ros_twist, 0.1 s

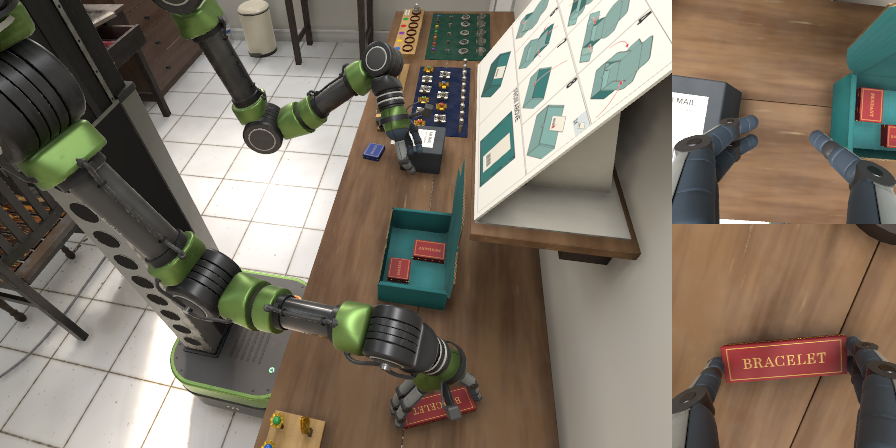R 655 -309 820, 9 -19 -98, -90 -43 0, 126, tips 0 -74 146, 12 73 146, -12 73 146. L 548 215 931, 37 0 -93, 1 -100 0, 56, tips 0 37 145, 12 -36 147, -12 -36 146. Base. Camera 599 -549 1581, -22 62 -76, 97 23 -9

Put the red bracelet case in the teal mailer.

right_twist: {linear: {x: -0.003, y: 0.000, z: 0.126}, angular: {x: 0.00, y: 0.00, z: 0.00}}
right_gripper: {position: 0.115}
right_thumb: {thumb_x: 0.000, thumb_y: 0.000, thumb_z: 0.000}
right_index: {index_x: 0.000, index_y: 0.000, index_z: 0.000}
right_middle: {middle_x: 0.000, middle_y: 0.000, middle_z: 0.000}
left_twist: {linear: {x: 0.000, y: 0.000, z: 0.000}, angular: {x: 0.00, y: 0.00, z: 0.00}}
left_gripper: {position: 0.056}
left_thumb: {thumb_x: 0.000, thumb_y: 0.000, thumb_z: 0.000}
left_index: {index_x: 0.000, index_y: 0.000, index_z: 0.000}
left_middle: {middle_x: 0.000, middle_y: 0.000, middle_z: 0.000}
cmd_vel: {linear: {x: 0.000, y: 0.000}, angular: {z: 0.00}}
